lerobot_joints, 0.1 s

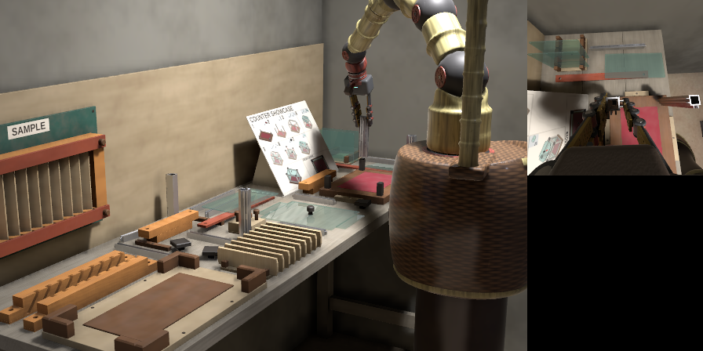R joints 51 48 17 60 -24 41 62, 500 -686 1068, -4 -37 -93, -99 10 0, 30. Torso joints 394. Base. Camera -314 1939 1556, 41 -88 -25, -91 -42 -1
{"j1.pos": 50.6, "j2.pos": 47.7, "j3.pos": 17.0, "j4.pos": 60.3, "j5.pos": -23.8, "j6.pos": 41.2, "j7.pos": 61.6, "grip.pos": 23, "t1.pos": 393.7, "forward.pos": 0.0, "left.pos": 0.0, "turn_left.pos": 0.0}

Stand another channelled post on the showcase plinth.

{"j1.pos": 50.5, "j2.pos": 47.8, "j3.pos": 17.0, "j4.pos": 60.2, "j5.pos": -23.9, "j6.pos": 41.2, "j7.pos": 61.8, "grip.pos": 0, "t1.pos": 393.7, "forward.pos": 0.0, "left.pos": 0.0, "turn_left.pos": 0.0}
